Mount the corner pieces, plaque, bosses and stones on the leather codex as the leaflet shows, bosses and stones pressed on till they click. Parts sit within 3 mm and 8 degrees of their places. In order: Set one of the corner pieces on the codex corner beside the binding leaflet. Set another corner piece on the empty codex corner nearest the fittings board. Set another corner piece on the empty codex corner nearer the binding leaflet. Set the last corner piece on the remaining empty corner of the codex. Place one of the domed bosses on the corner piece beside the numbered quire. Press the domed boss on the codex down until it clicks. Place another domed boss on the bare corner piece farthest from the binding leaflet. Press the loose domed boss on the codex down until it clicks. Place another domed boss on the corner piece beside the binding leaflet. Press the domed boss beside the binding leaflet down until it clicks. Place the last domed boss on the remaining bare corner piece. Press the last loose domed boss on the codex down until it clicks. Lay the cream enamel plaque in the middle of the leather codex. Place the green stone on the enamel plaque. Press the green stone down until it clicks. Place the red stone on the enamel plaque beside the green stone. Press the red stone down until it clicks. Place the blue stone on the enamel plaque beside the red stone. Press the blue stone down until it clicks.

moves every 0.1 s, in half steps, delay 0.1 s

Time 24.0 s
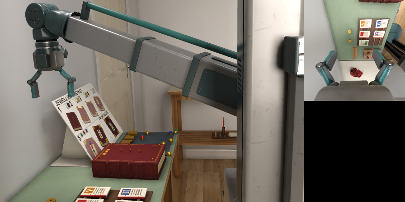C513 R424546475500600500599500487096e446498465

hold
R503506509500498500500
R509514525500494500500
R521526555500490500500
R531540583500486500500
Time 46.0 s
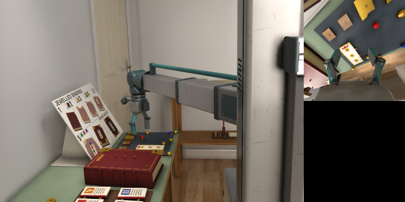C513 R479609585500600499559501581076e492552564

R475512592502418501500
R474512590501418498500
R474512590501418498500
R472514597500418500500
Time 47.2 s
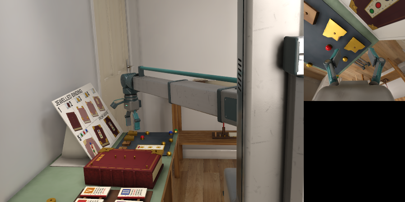C513 R469617624500600500446500584076e480559602

hold
hold
R500500500
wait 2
R500504500500496500500
R500508500500492500500
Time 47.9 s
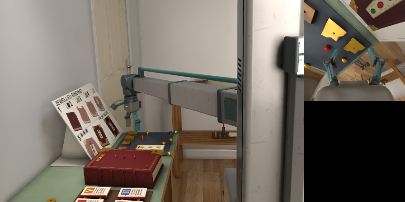C513 R469618624500600500445500584076e480560602

R500518500500492500500
R500526500
R500526500
R500520500
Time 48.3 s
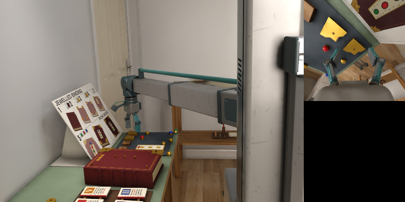C513 R469620624500600500442500582076e480562602

R500510500
hold
hold
hold
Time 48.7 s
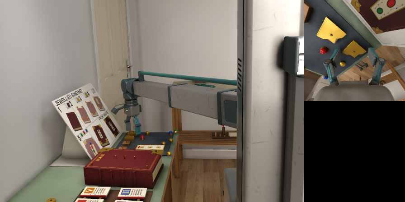C513 R469623624500600500442500582076e480565602

R499500497500500500486
hold
hold
R500500500
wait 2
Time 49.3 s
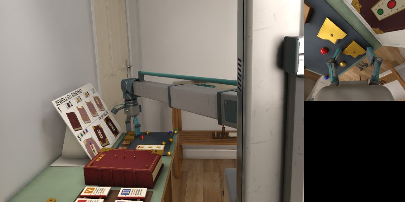C513 R468623623500600500442500582067e480565601

R500500500500500500492
hold
hold
R499480497
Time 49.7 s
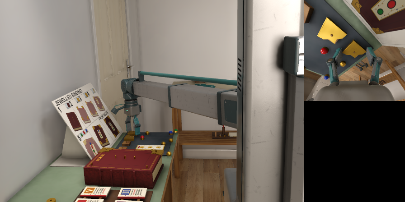C513 R468623623500600500442500582067e480565601

R498460489500500500490
R489444455
R480446417500502500500
R471456385
